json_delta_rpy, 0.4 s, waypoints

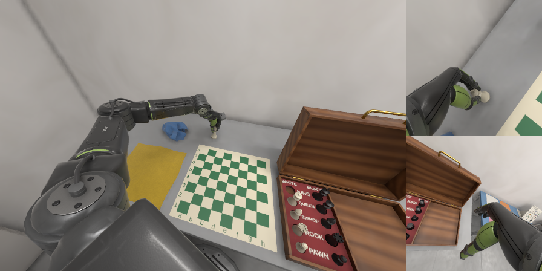R 412 -395 350, 0 0 -100, 100 0 0, 96, tips 15 -12 123, 21 106 124, 4 106 125, -13 107 122, -28 104 102. L 573 339 59, 0 1 -100, -100 3 0, 9, tips 14 -32 125, 24 -55 126, 6 -57 126, -10 -43 57, -22 -41 52. Base. Head 37 43. Camera 88 50 538, 58 44 -68, 60 -80 0

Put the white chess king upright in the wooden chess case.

{"right": {"position": {"x": 0.1, "y": -0.4, "z": 0.3}, "rotation": {"roll": 0.0, "pitch": -0.1, "yaw": 0.0}}, "left": {"position": {"x": 0.0, "y": 0.0, "z": 30.0}, "grip": 0.00, "thumb": {"thumb_x": 2.1, "thumb_y": -10.9, "thumb_z": -3.0}, "index": {"index_x": -2.0, "index_y": 6.5, "index_z": -2.1}, "middle": {"middle_x": -0.2, "middle_y": 4.7, "middle_z": -2.2}, "ring": {"ring_x": -0.1, "ring_y": -0.3, "ring_z": -0.4}, "little": {"little_x": 0.0, "little_y": -1.0, "little_z": -1.0}}, "base": {"forward": 0.2, "left": 0.2, "turn_left": 0.0}}
